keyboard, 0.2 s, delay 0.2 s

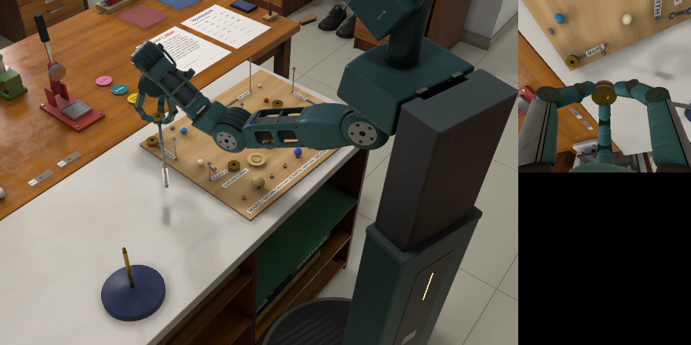R -257 977 1252, -7 100 2, -10 1 -99, 30, tips 0 -24 151, 20 11 151, -20 12 151. Base. Camera 1167, 1 69 73, 100 -2 0

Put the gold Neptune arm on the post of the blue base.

> a14 r4 s45 q7 x15
